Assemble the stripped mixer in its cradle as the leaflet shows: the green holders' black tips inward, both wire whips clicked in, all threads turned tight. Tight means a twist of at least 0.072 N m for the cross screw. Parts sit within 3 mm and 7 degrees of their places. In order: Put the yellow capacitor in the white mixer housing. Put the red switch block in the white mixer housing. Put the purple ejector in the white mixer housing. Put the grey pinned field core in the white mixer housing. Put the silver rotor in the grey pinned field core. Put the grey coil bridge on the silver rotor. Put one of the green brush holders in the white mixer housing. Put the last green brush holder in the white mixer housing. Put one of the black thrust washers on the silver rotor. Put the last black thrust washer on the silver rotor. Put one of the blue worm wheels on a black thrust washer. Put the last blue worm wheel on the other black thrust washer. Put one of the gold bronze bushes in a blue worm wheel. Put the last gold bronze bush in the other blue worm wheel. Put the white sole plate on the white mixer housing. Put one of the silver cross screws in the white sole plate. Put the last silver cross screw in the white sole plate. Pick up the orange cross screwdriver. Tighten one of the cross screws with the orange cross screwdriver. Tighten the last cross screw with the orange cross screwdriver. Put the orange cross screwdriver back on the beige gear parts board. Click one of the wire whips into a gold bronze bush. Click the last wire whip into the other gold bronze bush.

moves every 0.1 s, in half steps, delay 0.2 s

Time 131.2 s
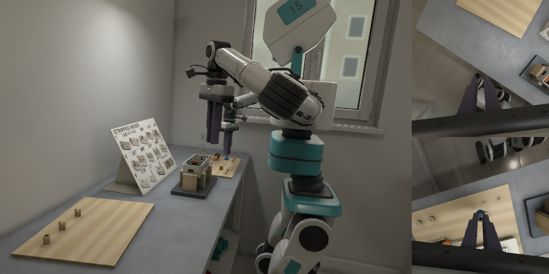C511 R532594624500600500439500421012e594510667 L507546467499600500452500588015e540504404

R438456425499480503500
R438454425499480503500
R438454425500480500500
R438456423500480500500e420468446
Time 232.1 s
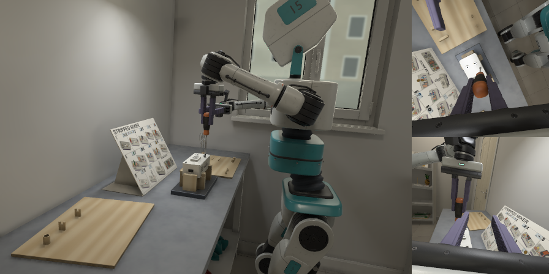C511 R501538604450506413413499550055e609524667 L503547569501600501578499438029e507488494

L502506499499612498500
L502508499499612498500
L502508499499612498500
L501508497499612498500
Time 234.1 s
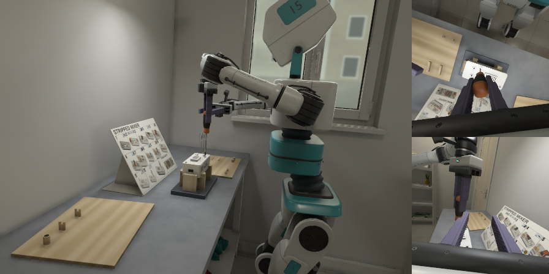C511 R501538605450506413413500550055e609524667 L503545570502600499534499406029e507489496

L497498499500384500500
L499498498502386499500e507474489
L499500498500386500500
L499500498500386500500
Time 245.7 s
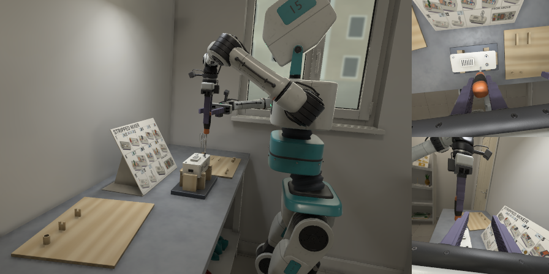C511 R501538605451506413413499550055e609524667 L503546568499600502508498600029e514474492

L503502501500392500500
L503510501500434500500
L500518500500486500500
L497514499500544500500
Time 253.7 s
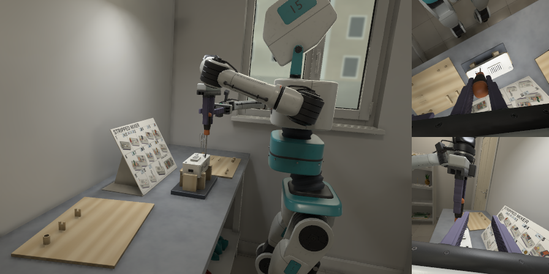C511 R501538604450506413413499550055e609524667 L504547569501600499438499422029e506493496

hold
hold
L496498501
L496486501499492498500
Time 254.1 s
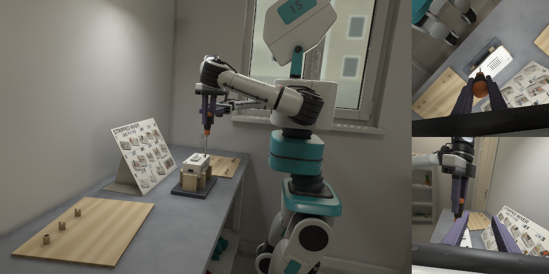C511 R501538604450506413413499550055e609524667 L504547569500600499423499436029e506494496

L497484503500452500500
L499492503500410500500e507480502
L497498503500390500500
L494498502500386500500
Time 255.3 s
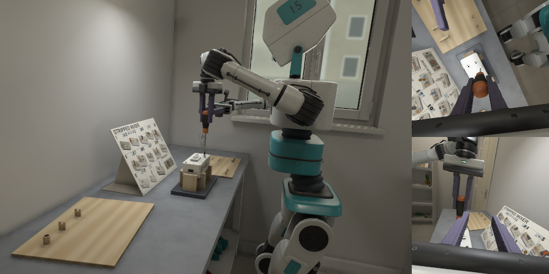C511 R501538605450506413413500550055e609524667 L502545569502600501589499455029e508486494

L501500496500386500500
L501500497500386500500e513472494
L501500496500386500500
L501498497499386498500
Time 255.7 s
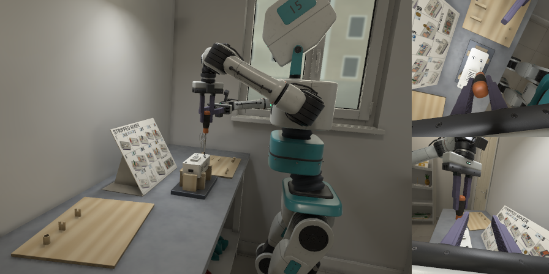C511 R501538605450506413413500550055e609524667 L502545568501600502592498539029e510481492

L501498497499386498500
L502500499500386500500
L504500499500386500500e526466509
L504498501500386500500
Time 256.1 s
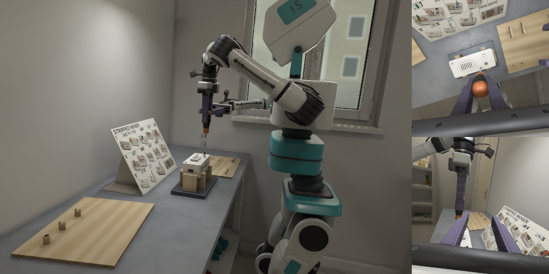C511 R501538605450506413413500550055e609524667 L502545568500600502540498592029e513475492

L504498501498386501500
L504502501497394499500
L503514501500434500500
L500524500500484500500
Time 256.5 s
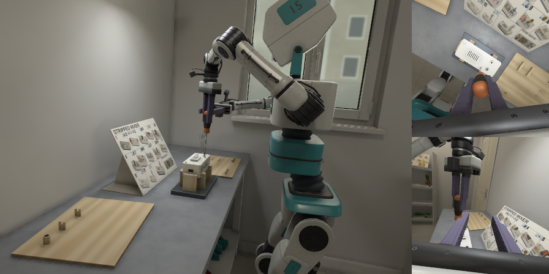C511 R501538604451506413413500550055e609524667 L503545568498600501456498590029e519468494

L497520499500544500500
L495510497500592500500
L495506497500614500500
L495506497501618502500
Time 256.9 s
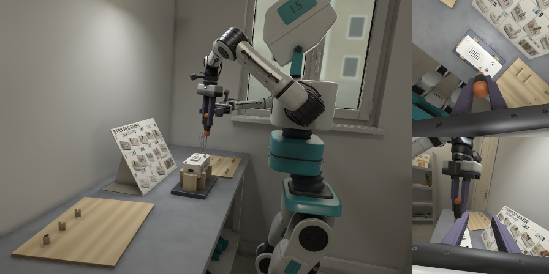C511 R501538605450506413413499550055e609524667 L504548568498600501451498587029e519469495

L496506499501616502500
L494506500501616502500
L494506502501618502500e482526497
L494506502501618502500
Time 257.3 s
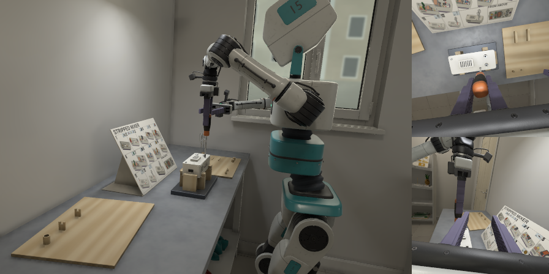C511 R501538604450506413413499550055e609524667 L503548568500600502535498594029e513475492

L494506502501618502500
L494506502501608502500
L496506501501568502500
L496506501501526502500
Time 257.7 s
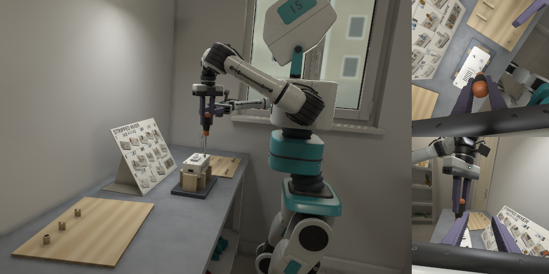C511 R501538605450506413413499550055e609524667 L503548568502600502594497533029e510481492

hold
hold
L497506499501494502500
R499500498 L497502499501484502500
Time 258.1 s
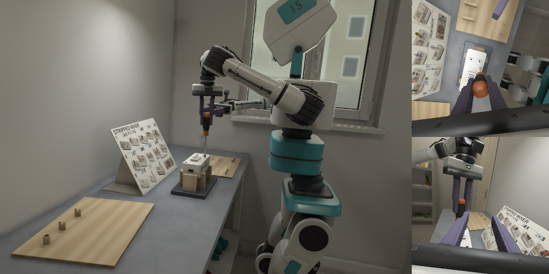C511 R501538604450506413413499550055e609524667 L502548569503600502599497515029e509483493

R495500483 L497486499
R487502466 L493468498501492502500
R480502443 L481454485501480502500
R476502426 L465454469498462501500
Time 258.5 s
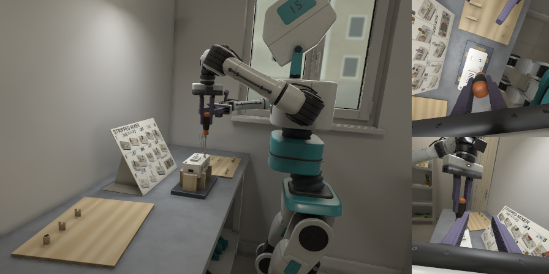C511 R500538602451506413413500550055e608524667 L502546568502600502598498522029e509482492

R473502416 L447462454500446500500
R473500416 L436474445500434500500
R473502414 L434478444500432500500
R473502414 L437480447498436501500e505484471
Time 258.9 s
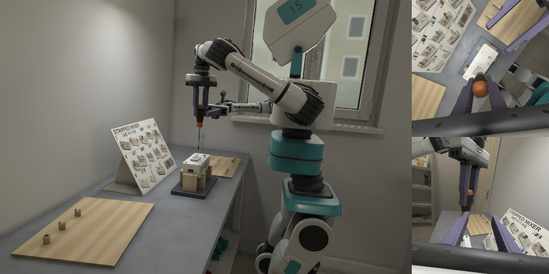C511 R495538586451506413413500549055e601532666 L493537561501600503585498552029e510478487

R472502419 L451482457498448501500
R473502421e439510486 L466486471500464500500
R472504427 L482494485500482500500
R472504438
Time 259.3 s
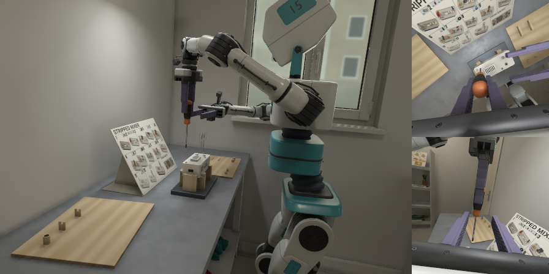C511 R489538567451506413413499549055e589539662 L481533550500600502555498584029e510475480

R471504448
R473504456
R481504466
R486502475
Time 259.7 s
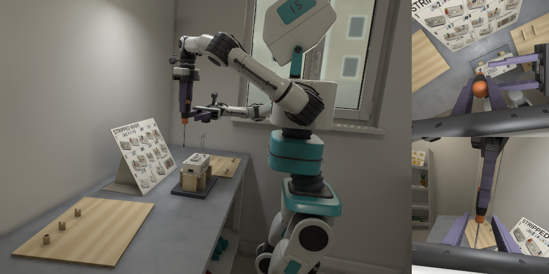C511 R482539554451506413413500549055e576541659 L480533549500600502550498586029e510475479

hold
R497500497
hold
hold
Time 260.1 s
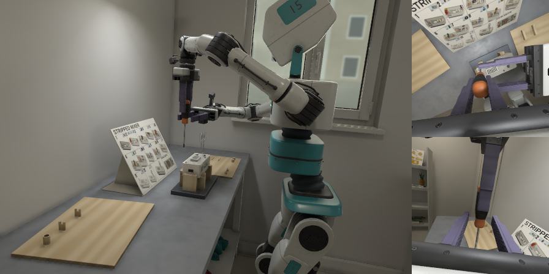C511 R480539549451506413413499550055e570540656 L480533549500600502551498586029e510475480

R501500502499500498460
R501500502499500498460
R500500500500500500460
hold
R500500500500500500460
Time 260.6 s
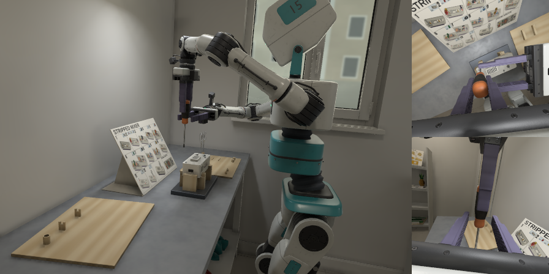C511 R480539549451506413413500550054e570540656 L480533549500600502551498586029e510475479

R500500500500500500471
hold
hold
hold
hold
L500498500500500500526
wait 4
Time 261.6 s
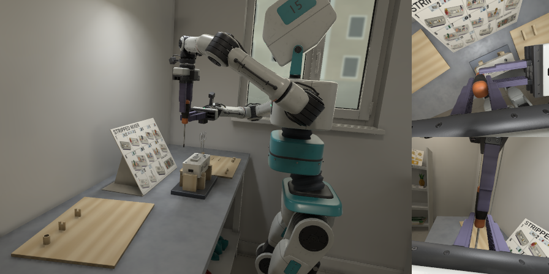C511 R480539549451506413413500550028e570540656 L479533549500600502551498586029e510475479

hold
L500490500
L500472500
L500450500
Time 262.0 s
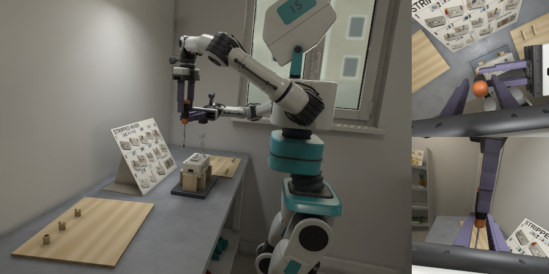C511 R480540549451506413413500550028e570540656 L479532549500600502551498586055e510475479

L500432500
R499504511501502497500 L507438481
R495510529506508494500 L519466448
R487516552515514489500 L526498418
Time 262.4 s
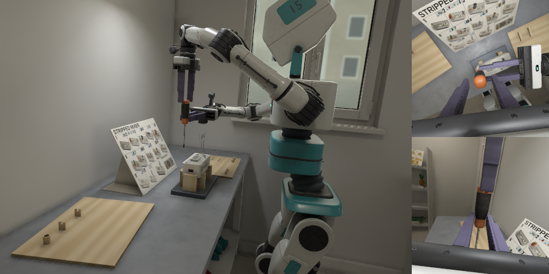C511 R480540549451506413413500550028e570540656 L479522549500600503551498586055e513472482

R481524579524520482500 L530524402
R477532606528526476500 L534536397497500499500
R476536621529530474500 L535540394e517514390
R480536628529532474500 L534542395e524520392
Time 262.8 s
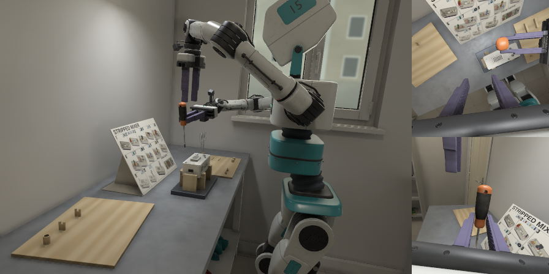C511 R477543560443519420419502558028e574528661 L484520533499600503551498586055e514470464

R484536629531532471500 L534542395e527528395
R495536630528532470500 L534540395e533534399
R514532628521534468500 L534540395
R528530626517536467500e542482507 L534540395497500497500
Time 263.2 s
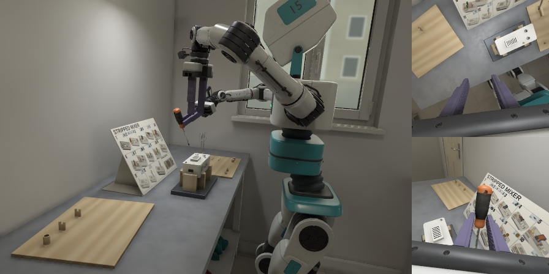C511 R473552591434551445437501578028e582512665 L493530508499600502551499586055e519474440

R534530626517536467500e535486506 L534540395
R534530626515534468500e524492503 L534540397
R535530623515534468500 L532538402
R543530621514538466500 L528532416
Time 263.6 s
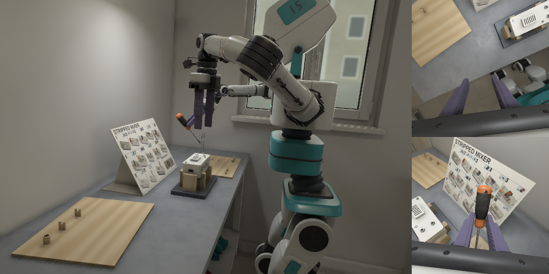C511 R479559619437572471460503592028e591509666 L500539485500600502551499586055e529485419

R555528615509542463500 L520524437
R570528608504548461500 L511514463
R582528600500554460500 L504506486
R588528592496558461500
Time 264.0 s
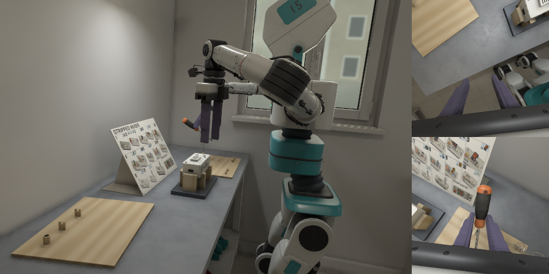C511 R490565645453588493490502600028e594508667 L505545468500600502551499586055e541497405

R593528586494562462500 L500500500
R585524567491570465500e504492499
R570518541489578472500
R557514522487582479500
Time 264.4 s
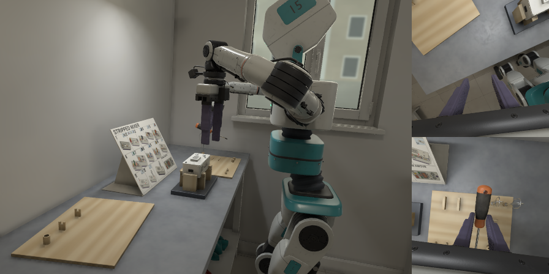C511 R509571666480598506537502593028e597509667 L506546468500600501551499586055e542499404

R552516511486584481500
R536512507488584489500
R516504505492586496500
R501504504494586502500
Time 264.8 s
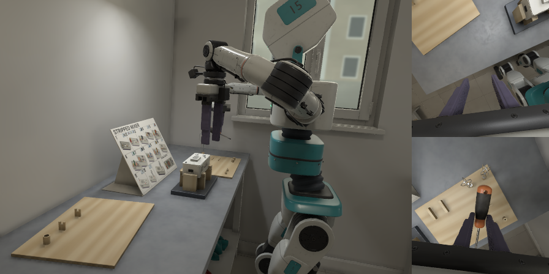C511 R521575671497600502585501553028e598509667 L506546468500600501551499586055e542499404

R492506502497586503500
R490524501499572504500
R492554501501546504500
R498576501501522502500
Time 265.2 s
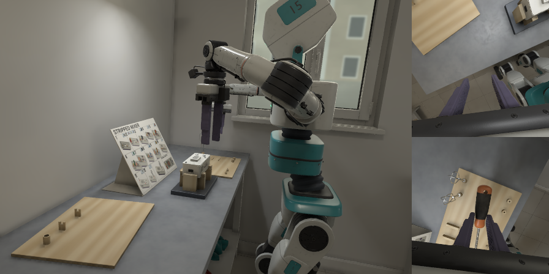C511 R522576671497600500600503498028e598509667 L506546468500600501551499586055e542499404

R500580500500508500500e496506499
R500578500e489504499
R498576501e487508500
R500570500e489510499
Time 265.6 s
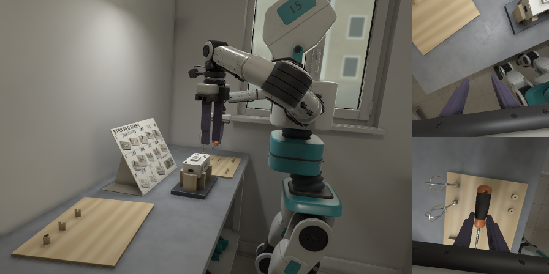C511 R521593672497600502597504476028e597511667 L506546468500600501551499586055e542499404

R500554500
R500534500
R500514500
hold
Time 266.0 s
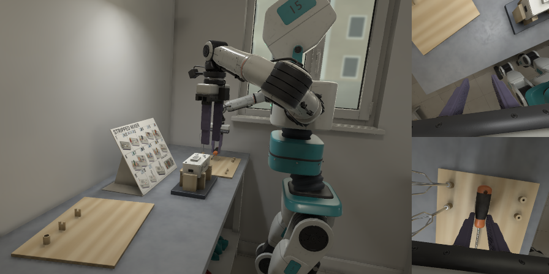C511 R521607672497600501597504476028e594513667 L506546468500600501551499586055e542499404

hold
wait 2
R499510498498500501500
R501522497
R501526497
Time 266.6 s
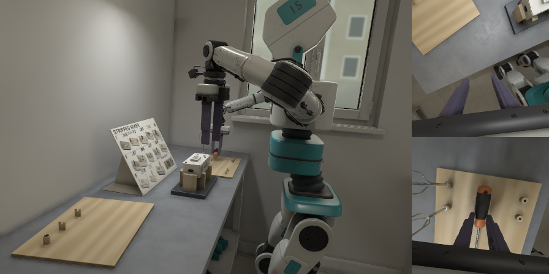C511 R521607672496600502597504476028e594514667 L506546468500600501551499586055e542499404

R499524498501502502500
R499520498
R500516500
R500508500
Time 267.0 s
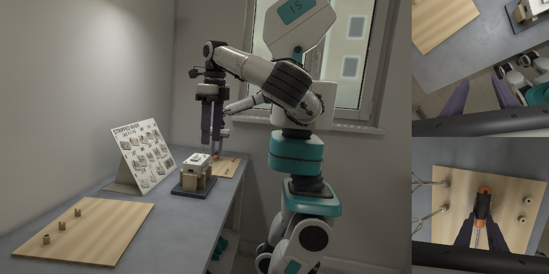C511 R521613671496600501597504476028e592515667 L506546468500600501551499586055e542499404

hold
hold
R502506499498500501521
hold
hold
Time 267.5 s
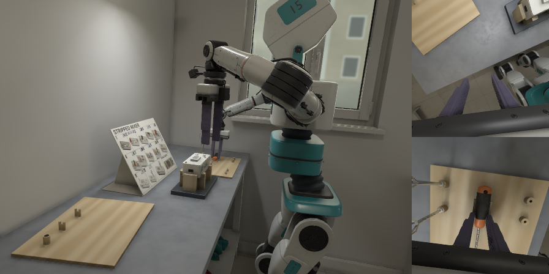C511 R521614671495600501597505475028e592515667 L506546468500600501551499586055e542499404

hold
hold
hold
R500492500
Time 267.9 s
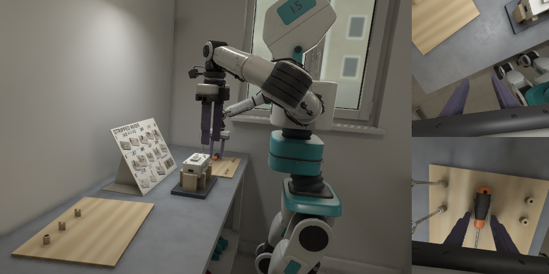C511 R521615671495600500597505475049e592515667 L506546468500600501551499586055e542499404

R498482501
R498468501
R500454500
R502452499
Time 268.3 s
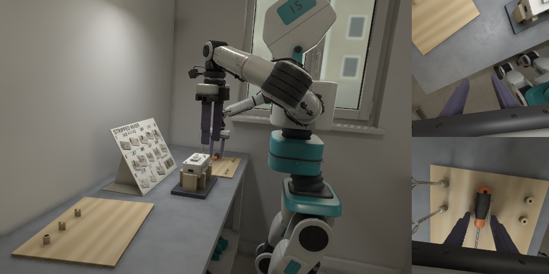C511 R521614671495600500597505475049e593515667 L506546468500600501551499586055e542499404

R502462499
R500476500
hold
R500498500
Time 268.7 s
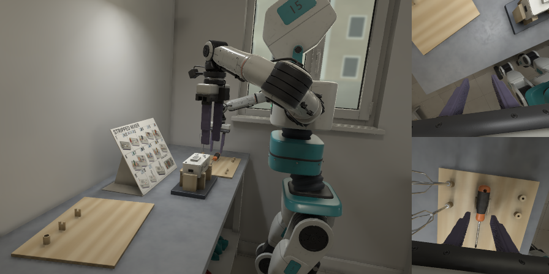C511 R521604671495600500597505475049e596514667 L506546468500600501551499586055e542499404

hold
hold
R494482502501500497503
R489460504
R479434507499498496500
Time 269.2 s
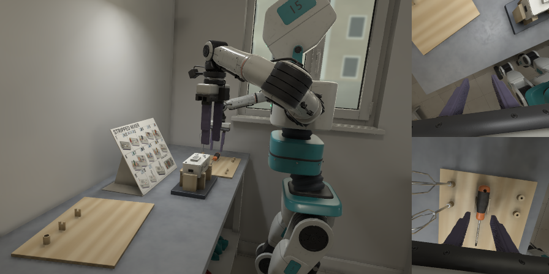C511 R521602671495600500597505475049e596514667 L506546468500600501551499586055e542499404

R474414510498498494500e471470495
R468400510500500494500
R464400512
R443430518501500496500
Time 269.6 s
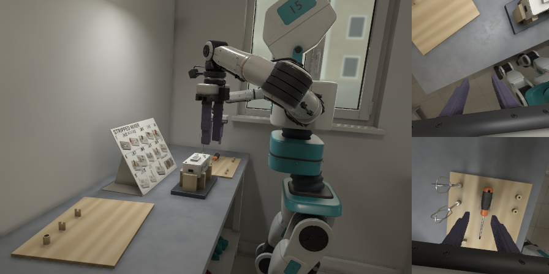C511 R517589673498600500597502476052e592510667 L506546468500600501551499586055e542499404

R426464526499498498500
R431488522
R450496516
R476500510
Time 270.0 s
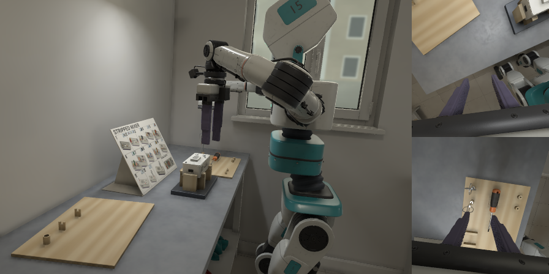C511 R505573676500600500597499476052e578504663 L506546468500600501551499586055e542499404

R493502504
L500500500
hold
R501502502
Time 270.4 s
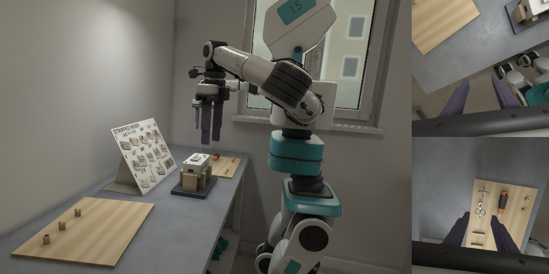C511 R498572679500600500597499477052e571504660 L506546468500600501551499586055e542499404

R501516502502502499500
R501534502
R501552502500502500500
R501566502
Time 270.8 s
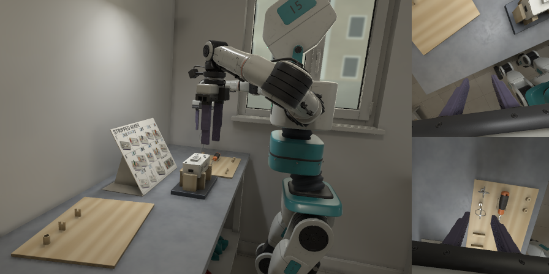C511 R498575679501600501597500476052e571504660 L506546468500600501551499586055e542499404

R500574500
R500574500
R498574501
R500572500e492524496
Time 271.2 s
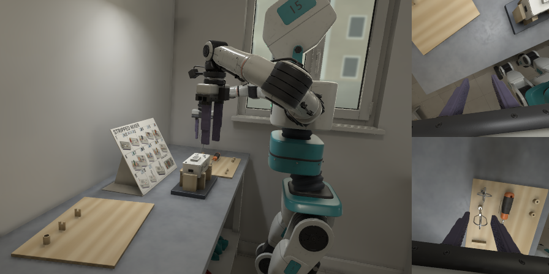C511 R498590679501600500597500475052e570509660 L506546468500600501551499586055e542499404

R500566500e490518495
R498556501
R500542500
R500528500
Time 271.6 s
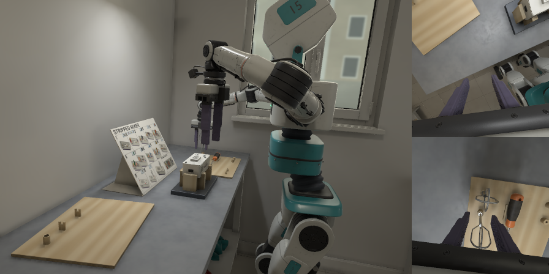C511 R498605679501600500597500475052e567514659 L506545468500600501551499586055e542499404

R498512501
hold
hold
R501500497
